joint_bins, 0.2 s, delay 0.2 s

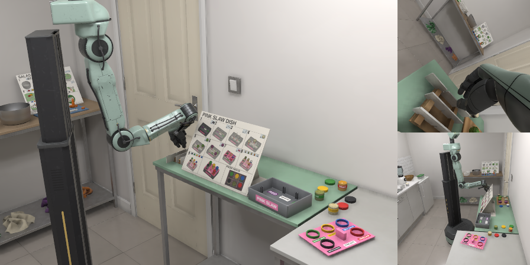R joints -19 3 103 45 -96 -104, 431 282 80, 27 26 -93, -58 81 6, 10, tips 20 42 149, 30 70 150, 8 70 150, -13 49 79. Torso joints 771. Base. Camera 219 -1857 891, 13 93 -33, 99 -15 -4

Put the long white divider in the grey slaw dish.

128 127 122 128 133 124 21 128 128 128 128 128 128 128 128 128 128 128 128 128 128 128 128
